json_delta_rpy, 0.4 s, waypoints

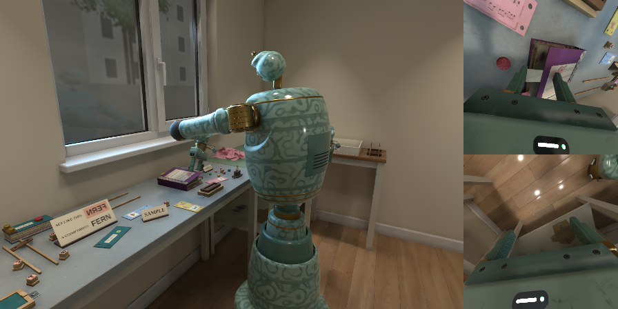R 165 -676 792, 0 0 -100, 0 100 0, 110. L 484 185 842, -16 44 -88, -27 84 47, 52. Base. Camera -633 942 1268, 71 -66 -24, -68 -73 0

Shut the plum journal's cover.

{"right": {"position": {"x": -0.1, "y": 0.2, "z": -0.3}}, "left": {"position": {"x": 1.5, "y": -6.8, "z": -18.1}, "rotation": {"roll": -0.4, "pitch": -0.1, "yaw": -0.1}}, "base": {"forward": -0.1, "left": 0.2, "turn_left": 0.0}}
